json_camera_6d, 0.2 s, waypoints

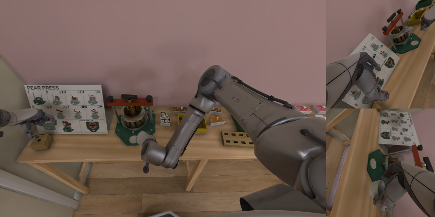R -67 172 767, 33 19 92, -82 -43 38, 30, tips 13 16 134, 17 75 135, 7 48 68, -11 46 60. L -526 95 642, -1 66 75, -46 66 -59, 45, tips 12 -8 134, 16 -93 136, 7 -47 80, -11 -43 71. Base. Head -15 48. Camera 1600, 0 -67 -75
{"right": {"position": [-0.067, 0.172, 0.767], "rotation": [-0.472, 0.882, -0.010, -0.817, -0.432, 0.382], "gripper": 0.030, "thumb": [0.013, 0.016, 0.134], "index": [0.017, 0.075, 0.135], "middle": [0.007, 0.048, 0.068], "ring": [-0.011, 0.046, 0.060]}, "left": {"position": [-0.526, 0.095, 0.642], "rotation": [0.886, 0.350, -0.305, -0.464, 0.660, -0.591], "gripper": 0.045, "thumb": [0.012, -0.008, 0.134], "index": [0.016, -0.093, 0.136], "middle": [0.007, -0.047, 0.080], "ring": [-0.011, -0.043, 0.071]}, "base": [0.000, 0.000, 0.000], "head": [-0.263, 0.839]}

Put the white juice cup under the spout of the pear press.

{"right": {"position": [-0.121, 0.172, 0.777], "rotation": [-0.364, 0.929, -0.061, -0.898, -0.333, 0.288], "gripper": 0.015, "thumb": [0.014, 0.027, 0.133], "index": [0.018, 0.064, 0.133], "middle": [0.007, 0.047, 0.068], "ring": [-0.011, 0.046, 0.060]}, "left": {"position": [-0.526, 0.095, 0.642], "rotation": [0.886, 0.350, -0.305, -0.464, 0.660, -0.591], "gripper": 0.045, "thumb": [0.012, -0.008, 0.134], "index": [0.016, -0.093, 0.136], "middle": [0.007, -0.047, 0.080], "ring": [-0.011, -0.044, 0.071]}, "base": [0.000, 0.000, 0.000], "head": [-0.260, 0.838]}
